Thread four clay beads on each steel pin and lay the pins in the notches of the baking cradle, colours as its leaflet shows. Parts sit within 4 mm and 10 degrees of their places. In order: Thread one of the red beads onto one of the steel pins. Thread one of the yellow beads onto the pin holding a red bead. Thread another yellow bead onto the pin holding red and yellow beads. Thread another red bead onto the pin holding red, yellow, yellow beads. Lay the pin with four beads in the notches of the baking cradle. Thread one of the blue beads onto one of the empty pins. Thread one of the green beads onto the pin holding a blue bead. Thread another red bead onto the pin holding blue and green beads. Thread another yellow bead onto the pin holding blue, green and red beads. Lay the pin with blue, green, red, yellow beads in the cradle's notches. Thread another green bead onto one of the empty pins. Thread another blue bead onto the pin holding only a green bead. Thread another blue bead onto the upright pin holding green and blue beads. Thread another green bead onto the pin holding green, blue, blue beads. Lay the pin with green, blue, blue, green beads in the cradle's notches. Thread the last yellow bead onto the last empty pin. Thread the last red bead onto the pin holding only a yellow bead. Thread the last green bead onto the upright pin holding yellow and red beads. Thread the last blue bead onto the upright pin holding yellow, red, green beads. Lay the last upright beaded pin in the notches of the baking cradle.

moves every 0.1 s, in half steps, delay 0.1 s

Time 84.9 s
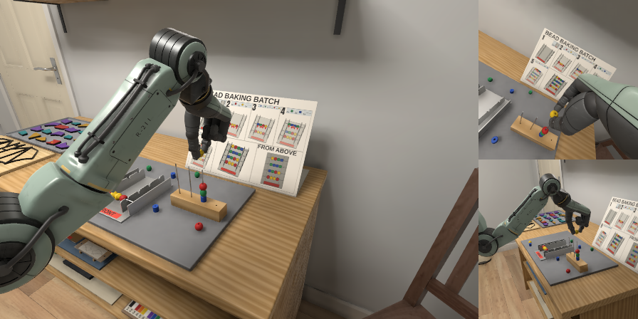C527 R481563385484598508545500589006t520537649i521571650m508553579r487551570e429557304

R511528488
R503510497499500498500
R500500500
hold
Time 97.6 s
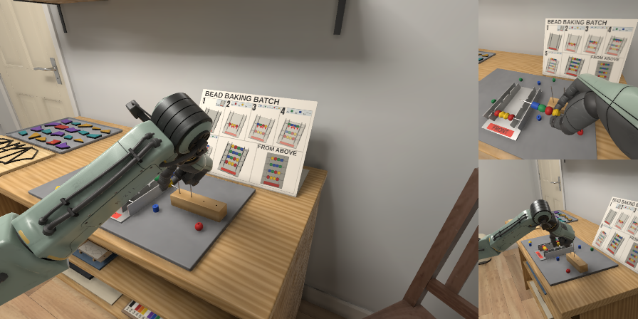C527 R459578373447584514547516587005t520540648i521574650m509554576r487552568e417563289

R415512541477498487500
R422516549477500489500
R429520560477500489500
R434526568479500488500
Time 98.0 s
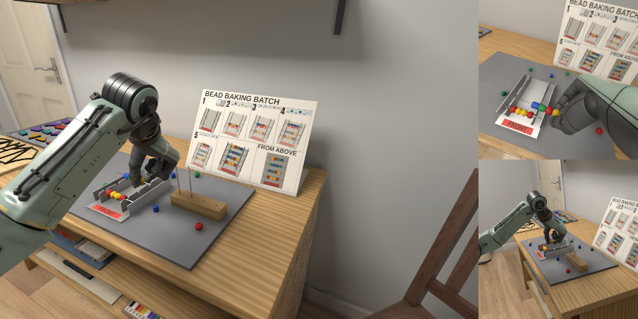C527 R440582382456590497549527583005t520540648i521574650m509554576r487552568e411564292

R444530565482500489500
R460536551487500492500
R479532532492500494500
R492516513
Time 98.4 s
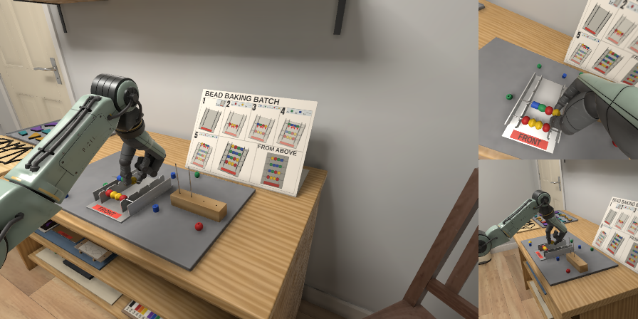C527 R430589395463592484551534579005t520540648i521574650m509554576r487552568e410561303

hold
R502498499
hold
hold
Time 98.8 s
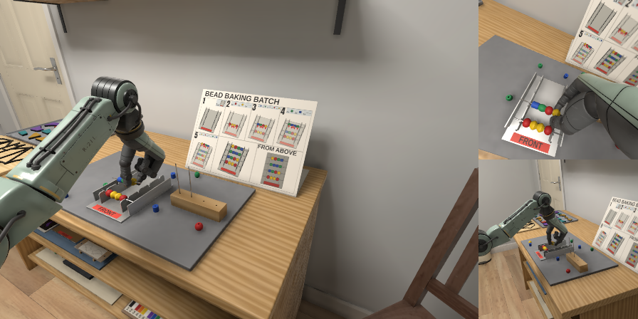C527 R429590395464592484552534578005t520540648i521574650m509554576r487552568e410561304

R500512500499498498500
R500522500498496494500
R498524501497496492500
R496522501497498492500
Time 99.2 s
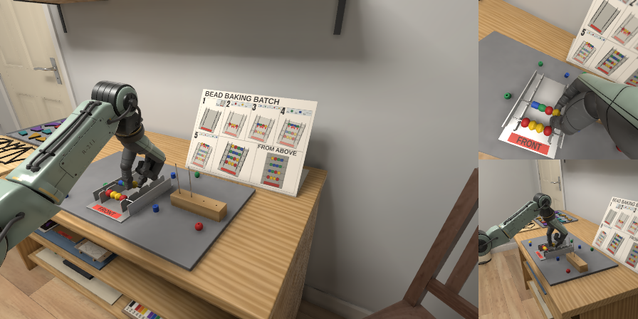C527 R430594395466593482551534579005t520540648i521574650m509554576r487552568e409561304

R493516504
R487508506499500498500
R491504505
hold
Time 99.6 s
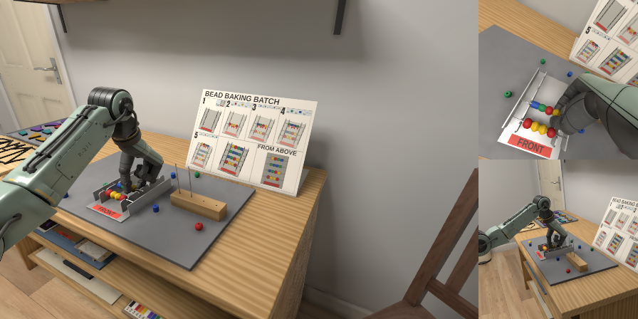C527 R428597396469593481552533579005t520540648i521574650m509554576r487552568e408561303

R503502497
R507504496501500502500
R506506498
R502506499501500502500
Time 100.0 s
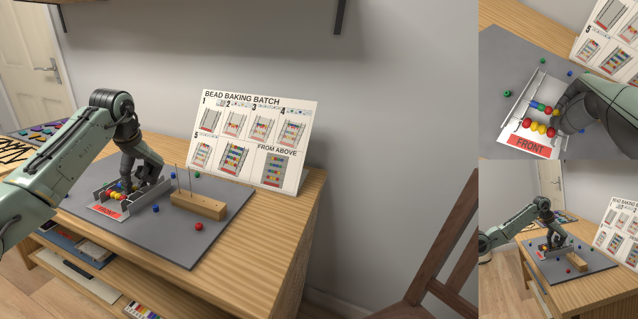C527 R429598396469593481551533579005t520540648i521574650m509554576r487552568e408562303

R500504500
R500502500
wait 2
R501500497t500504499i501495498
R505500496t499500500i500499500
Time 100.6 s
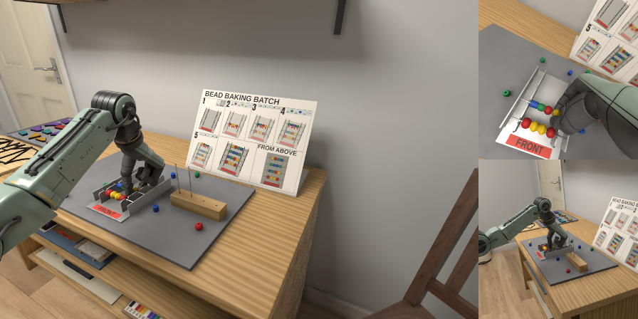C527 R429598396468593481551533579005t520540648i521574650m509554576r487552568e408562303

Rt500499500i500501500
R506500498
R504500499t501499500i500501500
Ri499502500
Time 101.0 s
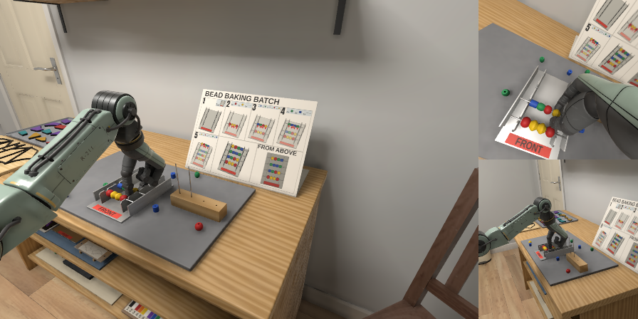C527 R429598395468593481551533579007t519539649i521575650m509554576r487552568e408562302

Rt501496500i499506500
Rt500496500
Ri499506500
Ri499504500
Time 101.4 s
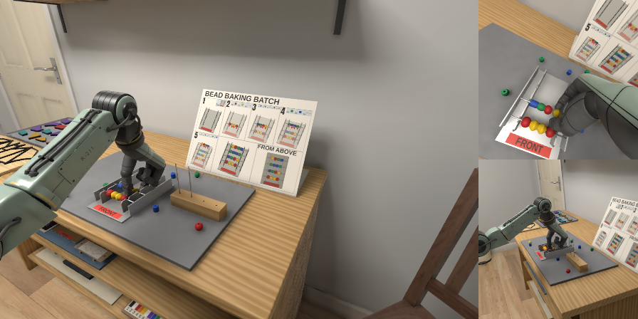C527 R430598395468593481551533579012t520536649i521578650m509554576r487552568e408562302

hold
Ri499503500
hold
hold
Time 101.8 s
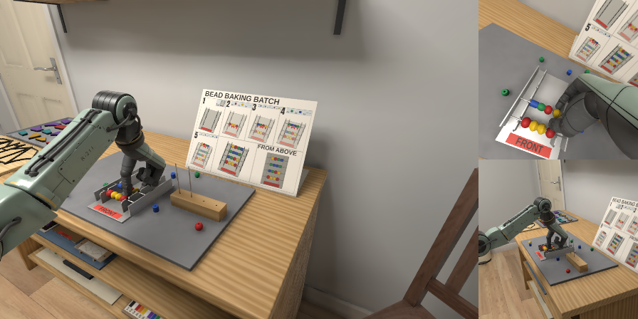C527 R430598395468593481551533579014t520535649i520581650m509554576r487552568e408562302

Ri499501500
hold
R502498499i499500500m499499514r500497512
R502482499i500499500
R500462500t500504499i501496499m500499511r500498509
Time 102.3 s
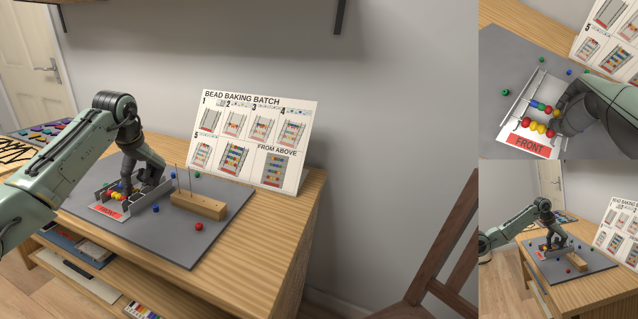C527 R430598395468593481551534579013t520535649i520582650m508552582r487549574e408562302

R498454501503500497500t500508498i501492498m500500499r500500499
R494458500507496496500t500510498i501490498
R484472503511492490500t499497501i499503501m500500502r500500501
R476488510516488486500i499503502
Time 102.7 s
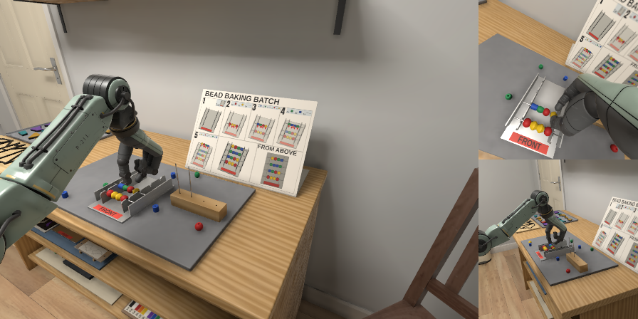C527 R429589396471595485551528582001t520542647i521573648m508552585r487549576e409561303

R478502510516488486500m500500503
R485512505513490489500t500497500i500499500m500501501
R494510502508494493500
R498504501
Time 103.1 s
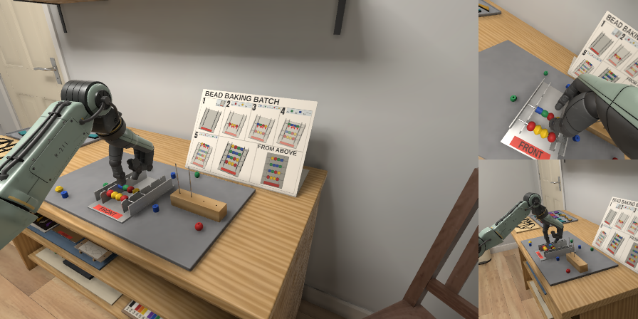C527 R425590398482598493546515588011t519535649i520578650m508552589r487549579e405563297

hold
hold
R500516500
R500530500
R500534500
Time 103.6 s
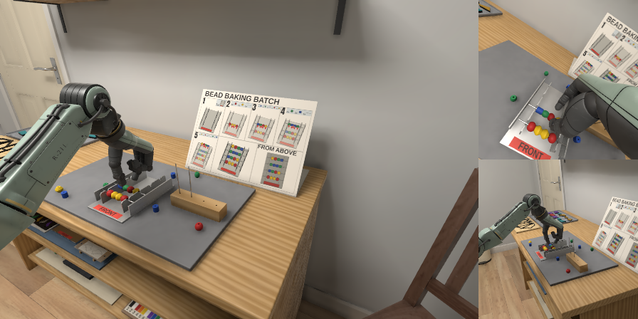C527 R425591398483598494545514588011t519535648i521577650m508553590r487549579e404563296

R500532500
R500520500
hold
hold
